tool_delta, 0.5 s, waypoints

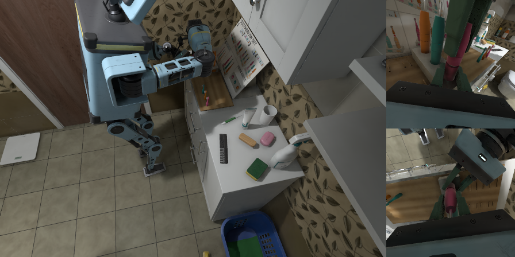R 22 856 1083, 1 100 1, -28 -1 96, 27. L 22 914 1084, 82 20 -53, -54 0 -84, 27. Base. Camera 974, 1 84 55, 100 -1 0

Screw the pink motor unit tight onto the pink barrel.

R500500500499500604496 L500500500500499500473 B500500500
